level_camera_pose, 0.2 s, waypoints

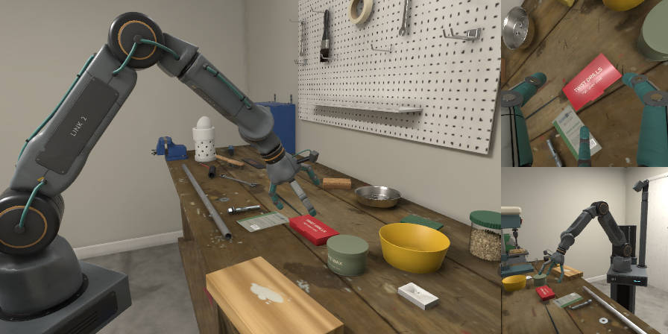R 131 308 839, 49 85 21, -63 51 -58, 125, tips 0 -70 147, 61 35 147, -61 35 147. Camera 421, -1 25 97, 100 4 0
R533577460549585521437551442125t500500500i500500500m500500500

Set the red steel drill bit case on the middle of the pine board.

R534578461550584523436553444125i500501500m500501500
